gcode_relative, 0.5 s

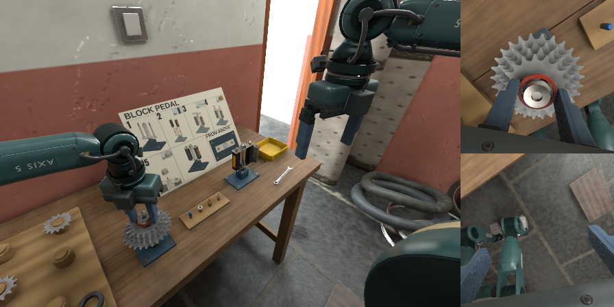R 335 -344 304, 0 0 -100, 0 -100 0, 110. L 478 24 115, 1 0 -100, -48 -88 -1, 40. Base. Camera 110 -37 509, 75 -34 -56, -41 -91 0

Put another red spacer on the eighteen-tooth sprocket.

T2 G91 G1 X0.0 Y0.5 Z-10.6 A0.0 B0.0 C0.0 S30.9
